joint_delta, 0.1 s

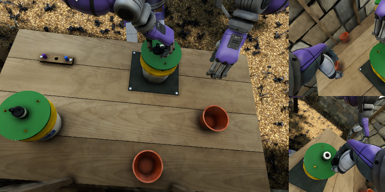R joints 156 54 -109 121 -58 53 162, 419 -82 232, 0 -1 -100, 22 97 -1, 28, tips 15 24 125, 21 67 126, 4 66 125, -12 60 122. L joints 136 47 -85 114 80 -72 44, 519 89 241, 0 0 -100, -90 44 0, 44, tips 15 -17 124, 21 -76 125, 4 -76 125, -12 -77 122. Torso joints 356. Base. Camera 781 -251 751, -34 15 -93, 19 98 9

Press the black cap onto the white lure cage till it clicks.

R492474523526518487495485t501507499i500495499m500498499r500500500 L500499500499500500500501t500500500i500500500m500500500r500500500 B500500500
